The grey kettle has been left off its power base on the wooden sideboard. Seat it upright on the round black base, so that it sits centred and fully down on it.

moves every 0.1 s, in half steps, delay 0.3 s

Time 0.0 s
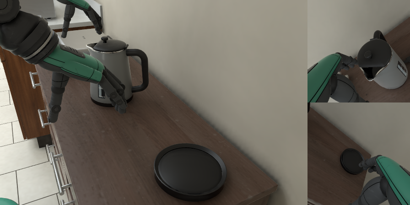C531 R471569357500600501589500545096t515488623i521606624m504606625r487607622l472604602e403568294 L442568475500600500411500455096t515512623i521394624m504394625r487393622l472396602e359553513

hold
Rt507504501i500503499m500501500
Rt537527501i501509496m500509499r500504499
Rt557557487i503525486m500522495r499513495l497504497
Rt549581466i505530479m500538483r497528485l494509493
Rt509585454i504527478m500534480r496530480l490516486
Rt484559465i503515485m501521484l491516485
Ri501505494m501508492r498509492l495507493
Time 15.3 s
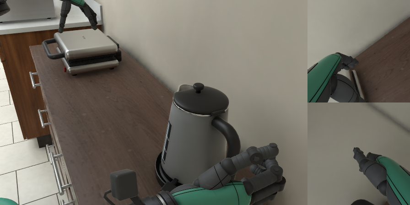C531 R534568332542482589590493456000t564595579i523580605m505584611r487578606l468568591e412601316 L436568489500600500411500455096t515512623i521394624m504394625r487393622l472396602e349555520

hold
hold
hold
hold
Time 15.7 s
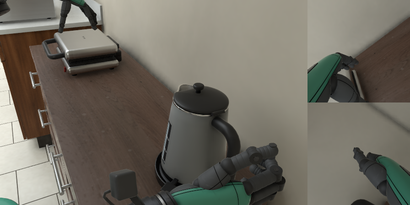C531 R534568332542482589590493456000t564595579i523580605m505584611r487578606l468568591e412601316 L436568489500600500411500455096t515512623i521394624m504394625r487393622l472396602e349555520

hold
hold
hold
hold
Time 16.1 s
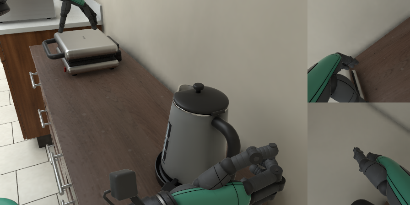C531 R534568332542482589590493456000t564595579i523580605m505584611r487578606l468568591e412601316 L436568489500600500411500455096t515512623i521394624m504394625r487393622l472396602e349555520

hold
hold
hold
hold
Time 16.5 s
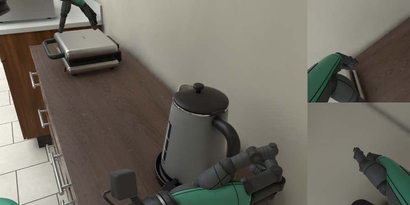C531 R534568332542482589590493456000t564595579i523580605m505584611r487578606l468568591e412601316 L436568489500600500411500455096t515512623i521394624m504394625r487393622l472396602e349555520

hold
hold
